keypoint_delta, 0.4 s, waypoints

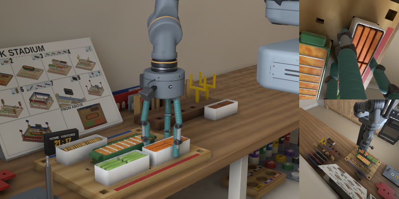R 33 414 1047, 0 100 0, 97 0 26, 68. Base. Camera 456, 0 27 96, 100 0 0

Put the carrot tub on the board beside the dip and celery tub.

R500500501483500493516500502
